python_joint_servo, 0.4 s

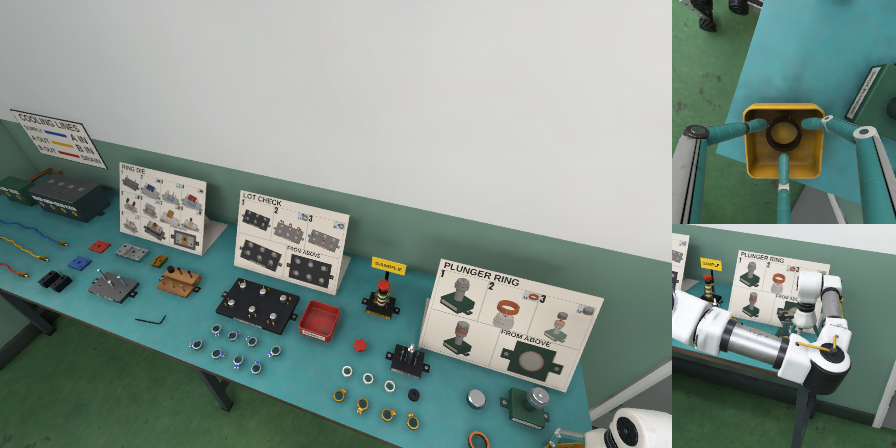R joints -38 70 51 103 -103 98 -159, 343 -560 24, 0 0 -100, 92 -40 0, 54, tips 0 -33 199, 29 17 199, -29 16 199. Torso joints 283. Base. Camera 138 -7 1012, 72 5 -69, 6 -100 -1
arm.servo_j([-0.672, 1.225, 0.882, 1.795, -1.802, 1.710, -2.775])
arm.gripper.move(0.054)
arm.move_thumb(0.000, -0.033, 0.199)
arm.move_index(0.029, 0.017, 0.199)
arm.move_middle(-0.029, 0.016, 0.199)
torso.move(0.283)
base.move(0.000, 0.000, 0.000)

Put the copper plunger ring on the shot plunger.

arm.servo_j([-0.641, 1.261, 0.958, 1.833, -1.753, 1.820, -2.723])
arm.gripper.move(0.060)
arm.move_thumb(0.000, -0.037, 0.199)
arm.move_index(0.033, 0.019, 0.199)
arm.move_middle(-0.032, 0.019, 0.199)
